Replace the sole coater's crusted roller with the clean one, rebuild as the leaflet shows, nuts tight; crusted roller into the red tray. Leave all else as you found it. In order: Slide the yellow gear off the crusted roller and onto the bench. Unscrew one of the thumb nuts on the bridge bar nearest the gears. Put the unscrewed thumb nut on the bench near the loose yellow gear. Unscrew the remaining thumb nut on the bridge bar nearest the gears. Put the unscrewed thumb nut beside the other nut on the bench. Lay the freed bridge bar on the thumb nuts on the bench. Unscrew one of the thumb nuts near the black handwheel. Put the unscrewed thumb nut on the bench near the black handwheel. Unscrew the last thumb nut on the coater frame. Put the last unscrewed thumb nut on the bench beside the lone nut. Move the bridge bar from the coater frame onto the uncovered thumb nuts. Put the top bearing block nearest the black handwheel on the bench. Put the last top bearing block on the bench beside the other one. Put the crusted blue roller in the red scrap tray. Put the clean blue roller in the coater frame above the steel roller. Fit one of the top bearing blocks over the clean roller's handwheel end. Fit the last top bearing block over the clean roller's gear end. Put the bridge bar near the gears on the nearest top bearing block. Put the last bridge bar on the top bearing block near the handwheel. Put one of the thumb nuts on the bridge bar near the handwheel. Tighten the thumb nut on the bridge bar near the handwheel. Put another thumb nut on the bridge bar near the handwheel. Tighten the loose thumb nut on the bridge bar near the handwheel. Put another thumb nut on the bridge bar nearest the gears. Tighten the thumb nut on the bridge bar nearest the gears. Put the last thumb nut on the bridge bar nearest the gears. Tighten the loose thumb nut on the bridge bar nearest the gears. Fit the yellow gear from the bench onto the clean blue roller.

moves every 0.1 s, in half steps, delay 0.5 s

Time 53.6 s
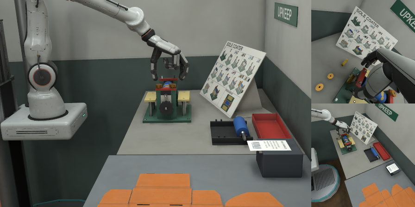C517 R507596678500600499600500502095t521508677i534624678m509625678r486557594l469556584e380494654

R499498498t500512500i500489500m500488500
Rt500511500i500489500m500488500
Rt500502500i500489500m500494500
Rt500502500i500501500m500498499
Rt500509499i499501499m500496498r500500496l501500497
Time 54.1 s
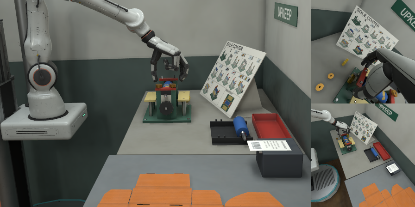C517 R507597678501600499600500502094t521509677i534624678m509624678r486557594l469556584e380494654

Rt501516498i499500499m500494498l501501496
Rt500514499m500493499r500500496
Rt500516499i500494500m500489499r500500496l501501496
Rt500515499m500488499r500500496
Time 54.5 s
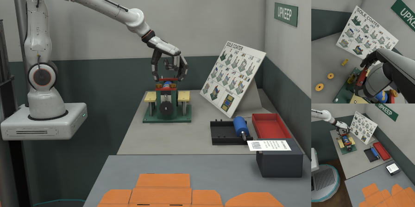C517 R508597678501600499600499502077t521515677i534610678m509616679r486557594l469556584e380494654

Rr500501496l501501497
Rr500501496l500501497
hold
R499490498r500501496l500501497
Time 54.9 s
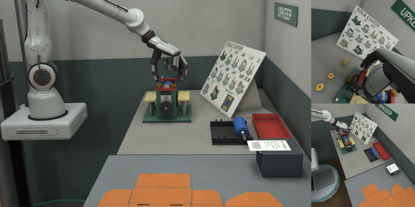C517 R507597678500600499600500502075t522518676i533611677m509618678r486557589l470557580e380494654

R499476498
R498464507r499501497l500501497
R492460517
R478484543r499502499
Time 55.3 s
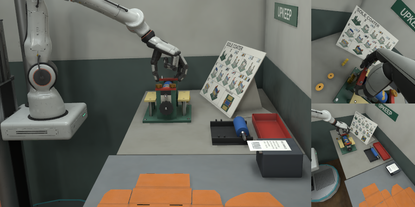C517 R507597678501600499600499502072t522518677i533606677m509617678r486558584l470558576e380494654

R465520571
R462556581
R465580576
R470596564
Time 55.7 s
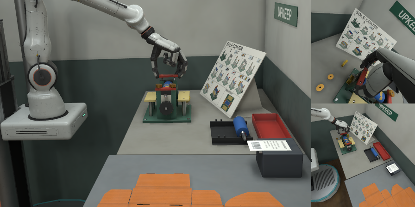C517 R507592679501600499600499502072t520518677i533606677m509618679r486559580l469559573e379494653

R471604555
R478598541
R484584527t499513499m500489498r500501499
R491560513t500506500m500495499
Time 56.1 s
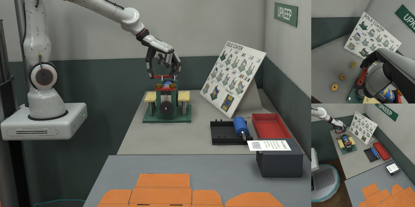C517 R500599694501600499600499501072t522518677i533606677m509618679r485560580l469559572e378494654

R495536503t500499500m500501500r500499500
R498514499t500499500i500501500r500499500
Rt500498500i500502500m500501500
Rt500498500i500503500m500502500
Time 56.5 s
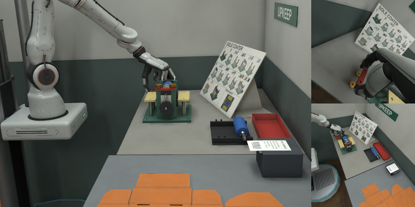C517 R495620705500600499600500502072t522519677i533606677m509618679r485560580l469559572e387495659

Rt500496500i500505500m500504500
Rt500492500i500515501m500509500r500497504l501498505
Rm500506500r500498509l500498505
Rt499496500i500510500m500501499r500499507l501497508
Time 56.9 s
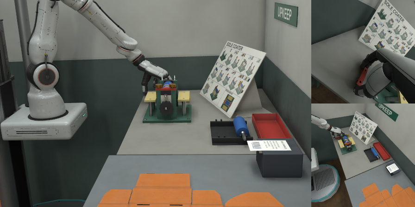C517 R495628706500600499600500502075t522517677i533607677m509619679r486560580l469559572e393496663

R501498498m500497500r500500504l500499505
Rm500497500r500500503l500500504
Rm500499500r500500503l500500502
Rr500500503l501500502
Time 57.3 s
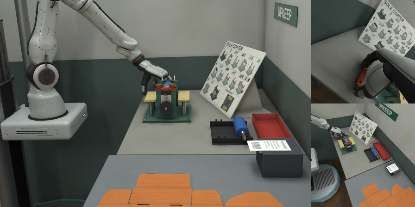C517 R495627706500600500600500502090t522511677i533618678m509626679r486558582l469558575e393496662

Rr500500503l501500502
R499494498r500500503l501500502
R499482498
R499464498500504500500t500503500i501496500m500496500l500499501
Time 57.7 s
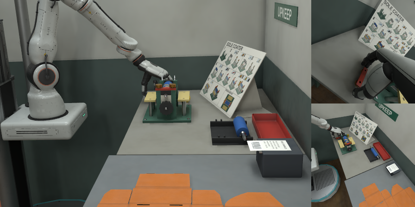C517 R495627706500600500600500502094t521508677i533624678m509624678r486557589l469557581e393496662

R499438496500518500500t500509500i501490500m500490500
R500416492500532500500t500511500i500488500m500488500
R502396483500542500500t500511500i500488500m500488500
R504382470500550500500t500510500i500488500m500487500
R508384452499552502500t500509500i500488500m500487500
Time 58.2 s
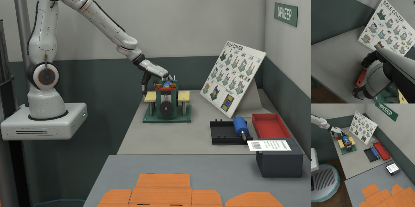C517 R495626706500600500600500502094t521508677i533624678m509624678r486557593l470556584e392496662

R513392434499552502500t500509500i500488500m500487500
R517412417499552502500t500510500i500490500m500494500
R519426402499552502500t500511500i500495500m500494500
R522448390499552502500t500501500i500499500m500498500
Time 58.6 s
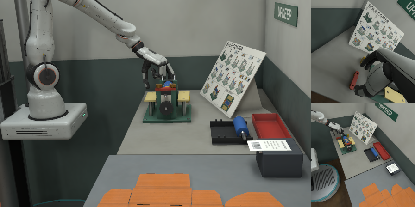C517 R495609704501600500598499480071t521519677i534611678m509612678r486557594l469555585e384495658

R523464380497554503500t500504499i499496500m500494499r500500499l501500499
R524482375497554503500t500503500i500499500m500499500r500500501l501500500
R526496373496554501500t500505499i500499499m500498499r499500500
R526512373496552501500t499500500i500501500m500501500r500500501
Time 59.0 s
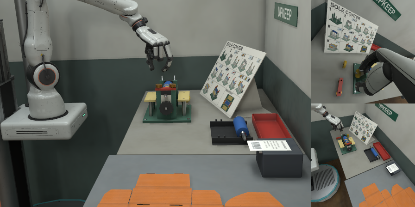C517 R498586691501600501583500444044t522531677i534596678m509597678r486557594l469555585e380494656

R525524377496552501500t500501500m500501500
R522534388496550501500
R517540408496542501500t500502500
R508538446496524499500
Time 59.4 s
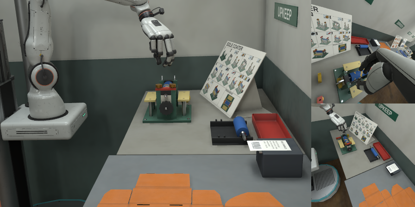C517 R503577667500600502554502416034t522537677i533592678m509592678r486557593l470555584e385495656

R501530475496512499500
R498516492
hold
hold
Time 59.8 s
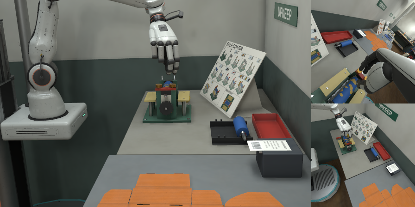C517 R508582641500600502519502402033t521539677i533593678m509593678r486557594l470555585e397497656

hold
hold
hold
R498498501
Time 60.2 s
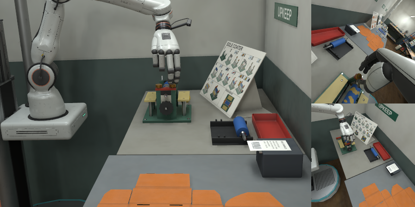C517 R510588634500600501507501400032t521540676i533593678m509593678r486557594l470555585e403499655

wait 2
R498508499
R498516499
R498520501
R498516501t500502500i500497500m500497500
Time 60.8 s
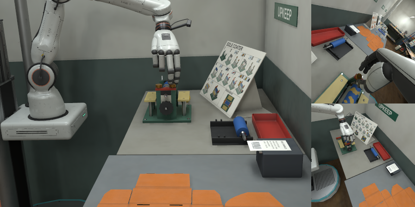C517 R510588634500600500507500400032t521540676i533593678m509593678r486557594l470555585e403499656

R498510499t500508500i500492500m500492500
Rt500511500i500488500m500488500
Rt500507500i500496500m500494500
Rt501507497i499497498m500498498r500500498l500500499
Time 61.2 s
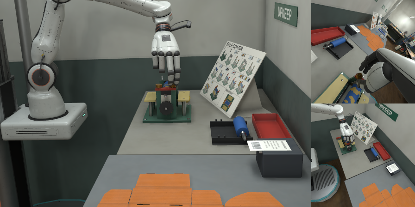C517 R510590634500600500507500400032t521540676i533593678m509593678r486557594l470555585e403499656

Rt502521492i498491496m499493495r500500496l500500496
R498498501500496500500t503524491i498488495m499490494r500500496l501500496
R498496499500468500500t502521493i498489496m499491496r500500496l501501496
R498496499502436499500t503524492i498486495m500488495r500500496l501501496
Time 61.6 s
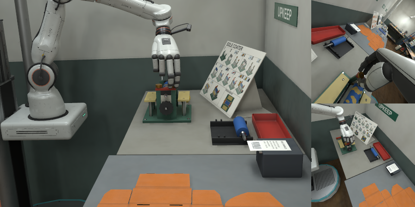C517 R510593634500600500507500400019t521546677i534587679m509586678r486557594l470555585e404499656

R498496499501420498500i498487496r500500496
R499494498501418498500t500527490i498485495m500488495r500501496l500501497
R499494498501426498500t500530488i497484495m500487495r500501496l500501497
R501494498501430496500t500532487i497483494m500486494r499501496l500501497
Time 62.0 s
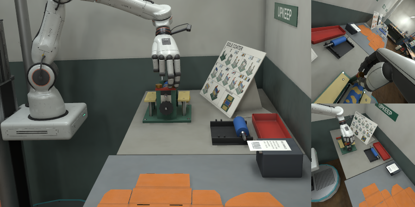C517 R510593634500600500508500400016t521548675i534587678m508586677r486557590l470555581e404499656

R501494498503440495500t499532487m500487494r499501496l500501497
R502494499503450497500
R502494499501458498500
R502494499501460498500r500502499l500501499
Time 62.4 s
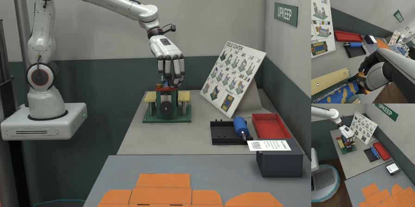C517 R509593634498600500558501419014t524549676i534585677m508584677r486557586l470557577e389495653

R502494501501460498500
R502494501501460498500
R502496501501460498500r499502499
R503496503503462497500
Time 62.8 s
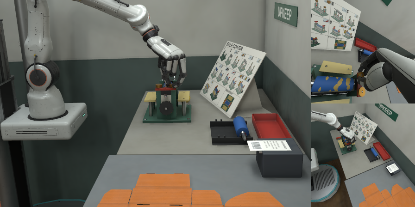C517 R509593634499600501589502454014t524549676i534584677m509583677r486558581l469558573e381494652

R501496504504460499500
R501496504502456499500
R501496504502456499500
R501496504504454499500
